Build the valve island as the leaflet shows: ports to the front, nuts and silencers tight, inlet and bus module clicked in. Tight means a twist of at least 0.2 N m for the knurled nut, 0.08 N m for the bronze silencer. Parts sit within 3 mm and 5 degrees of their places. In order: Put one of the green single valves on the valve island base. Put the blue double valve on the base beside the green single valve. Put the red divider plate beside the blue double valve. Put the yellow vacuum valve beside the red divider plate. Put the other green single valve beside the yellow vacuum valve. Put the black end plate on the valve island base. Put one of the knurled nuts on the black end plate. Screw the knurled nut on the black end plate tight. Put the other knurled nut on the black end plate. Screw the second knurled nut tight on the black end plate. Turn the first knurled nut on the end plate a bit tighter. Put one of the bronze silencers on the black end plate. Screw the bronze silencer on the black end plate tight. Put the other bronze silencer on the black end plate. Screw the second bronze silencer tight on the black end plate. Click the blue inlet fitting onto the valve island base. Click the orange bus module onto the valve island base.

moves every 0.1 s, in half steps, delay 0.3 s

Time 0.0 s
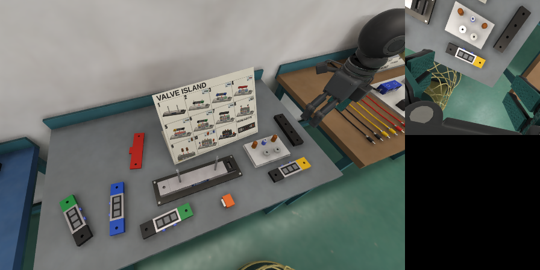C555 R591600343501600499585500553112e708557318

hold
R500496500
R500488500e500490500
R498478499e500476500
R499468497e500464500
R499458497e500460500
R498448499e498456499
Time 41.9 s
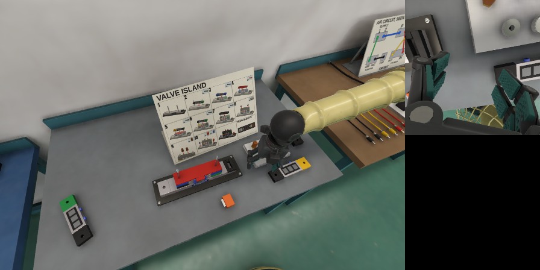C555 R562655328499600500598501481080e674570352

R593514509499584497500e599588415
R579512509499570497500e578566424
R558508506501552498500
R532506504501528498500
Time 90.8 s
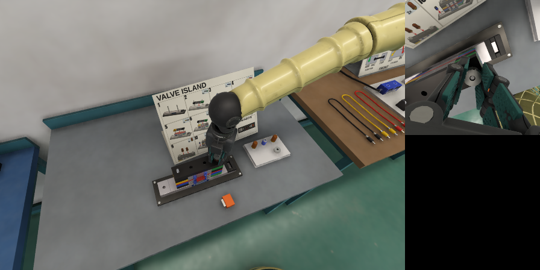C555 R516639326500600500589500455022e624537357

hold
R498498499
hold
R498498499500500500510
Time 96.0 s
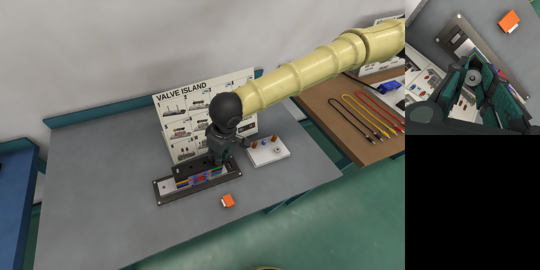C555 R516638326500600500431500428022e627547359

R500500500500604500500
R500500500500602500500e500496500
R500500500499602502500
R500500500499602502500
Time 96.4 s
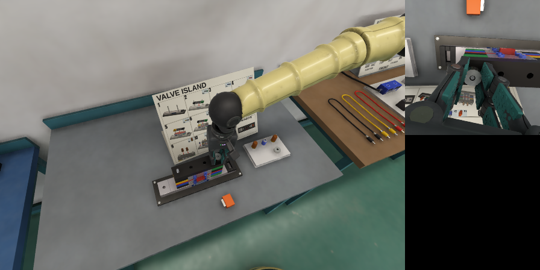C555 R516638326500600500400500497022e627546359

R500500500500602500500e496494498
R500500500500602500500
R500500500499602502500e499494497
R500500500499602502500
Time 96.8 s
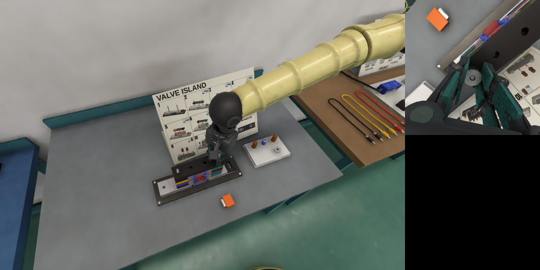C555 R516638326500600500426500567022e626544359

R500500500498602499500e498494499
R500500500498602499500
R500500500497604501500e501494498
R500500500499604502500
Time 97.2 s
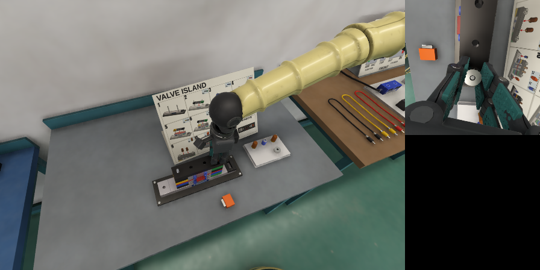C555 R516638326500600500494500600022e626543358

R500500500499602502500e501494498
R500500500497602501500
R500500500497602501500e503496499
R500500500499602502500
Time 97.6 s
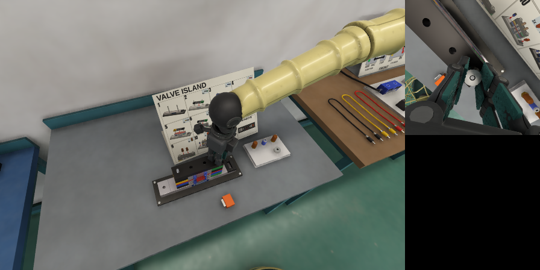C555 R516639326500600501566500575022e625541358

R500500500499602502500e499492497
R498500499499602502500
R498500499499602502500e501492498
R498500499499602502500
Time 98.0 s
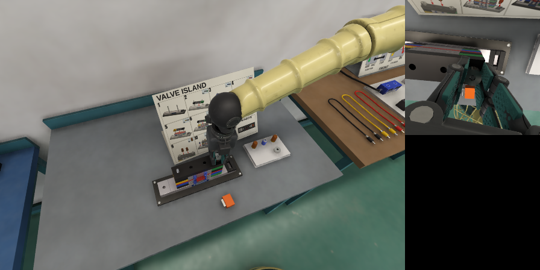C555 R516639326500600500600500508022e625539357

R500500500499604502500e501494498
R500500500499580502500
R500500500499538502500
hold
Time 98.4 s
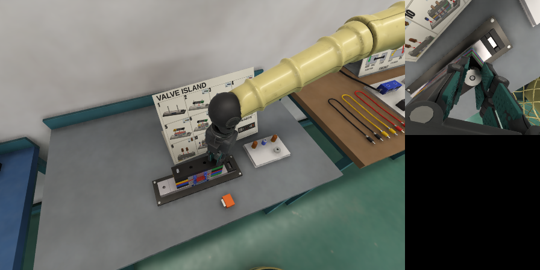C555 R516639326501600500577500436022e624536356

hold
R498500499499500502510
hold
hold
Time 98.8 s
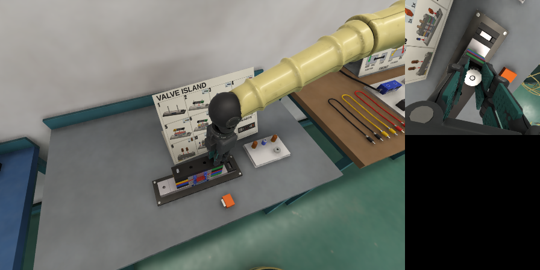C555 R516639326500600500557500418022e624535356

hold
R501500498500492500500
R501500498501458498500
R500498500503420499500e503510504
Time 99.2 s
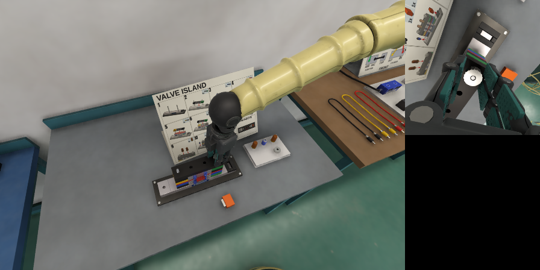C555 R516639326500600500557500418032e624536356

R498498499502402501500
R501500498500400500500e507512504
R501498498500400500500e501516503
R498500499503398499500
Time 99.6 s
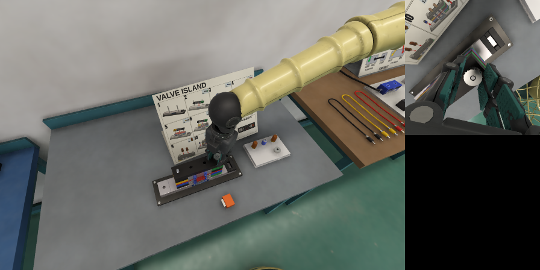C555 R516639326500600500585500447032e624536356

R498500499502398501500e501510503
R499500497500400500500
R501500498501400498500e503512504
R500498500503400499500
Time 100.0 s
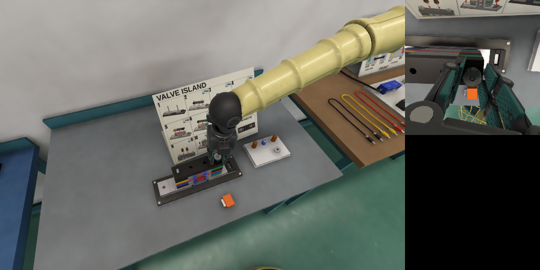C555 R516639326500600500598500521032e625539357

R500498500502400501500e504510502
R500498500500398500500
R501500498501398498500e501510503
R499500497503400499500
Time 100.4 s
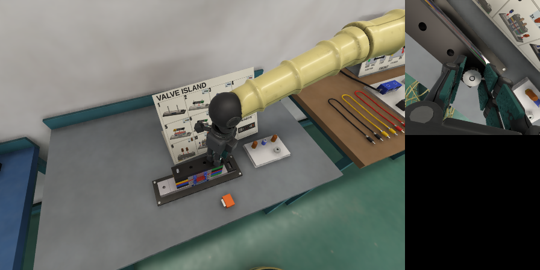C555 R516639326500600500557500582032e626541358

R498500499502400501500e504510502
R498498499500400500500
R501500498501400498500e503510504
R501500498503398499500
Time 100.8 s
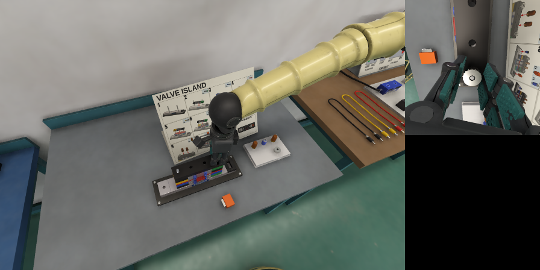C555 R516639326500600500484500599032e626543358

R500500500500398500500
R498498499500400500500e504508502
R499498497502400501500
R501500498502400501500e504510502
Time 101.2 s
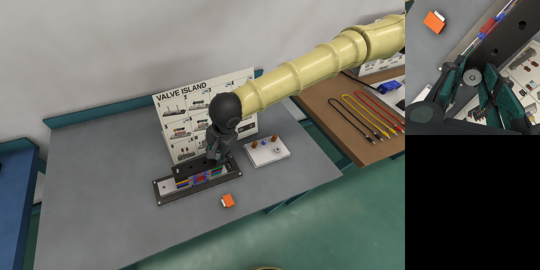C555 R516639326500600500420500560032e626544359

R500500500501400498500
R500500500501398498500e499508502
R498498499500398500500
R501500498502400501500e502510501
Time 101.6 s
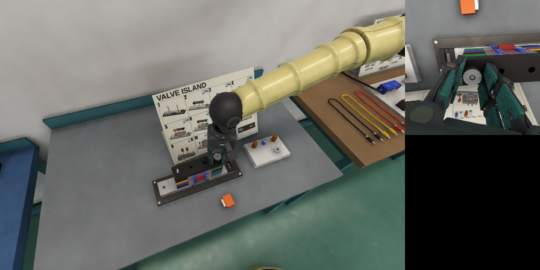C555 R516639326500600500401500489032e627546359

R501500498502400501500
R501500498500400500500e502506501
R498498499500400500500
R500498500503406499500e504506502
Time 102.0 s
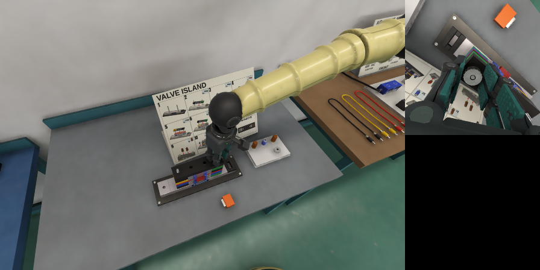C555 R516639326500600500436500423032e627547359

R500498500503436499500
R499500497500466500468
hold
hold
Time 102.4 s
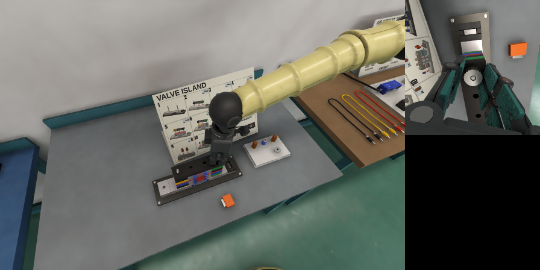C555 R516639326500600501502501400032e628548360

R500500500500500500500
R500500500500510500500
R500500500500548500500
R500500500500584500500e498498499
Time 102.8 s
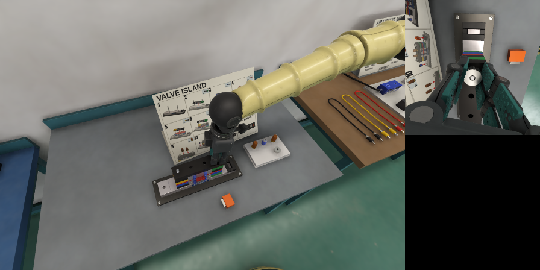C555 R516639326500600500511500401024e628549360

R500500500500598500500
R500500500500602500500e500498500
R500500500499604502500
R500500500497602501500
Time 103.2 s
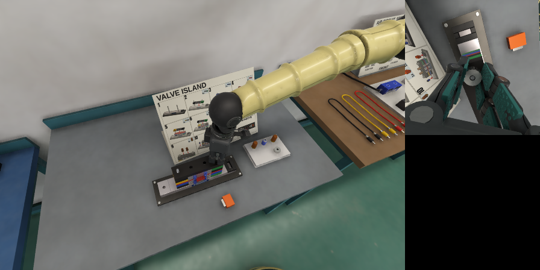C555 R516639326500600500468500405023e627548359

R500500500497602501500e496496498
R500500500500602500500
R500500500500602500500e500496500
R500500500499602502500
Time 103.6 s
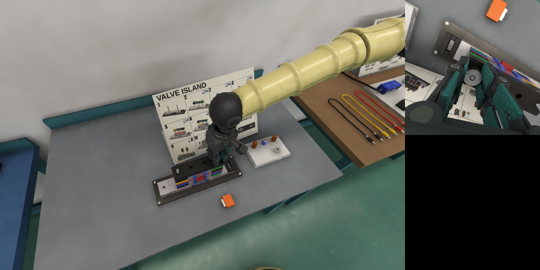C555 R516639326500600500411500454023e627546359

R500500500499602502500e501496498
R500500500499604502500
R500500500499604502500e503496499
R500500500499602502500
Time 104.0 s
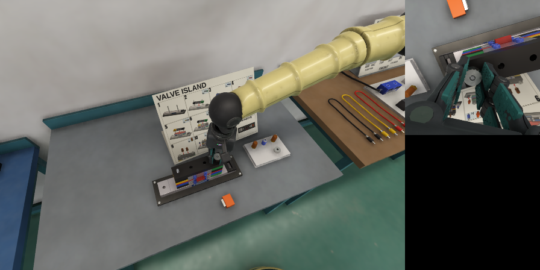C555 R516639326500600500404500529023e627545359

R500500500497602501500e496496498
R500500500498602499500
R500500500500602500500e496494498
R500500500500602500500
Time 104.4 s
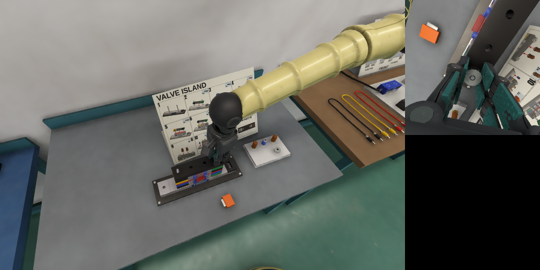C555 R516639326500600500452500588023e627544359

R500500500498602499500e496492498
R500500500497602501500
R500500500499602502500e499494497
R500500500500604500500
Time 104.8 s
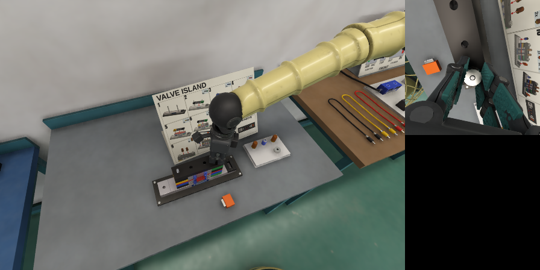C555 R516639326500600500527500596023e626542358

R500500500498604499500e498494499
R498500499497602501500
R500500500499602502500e499492497
R500500500499602502500
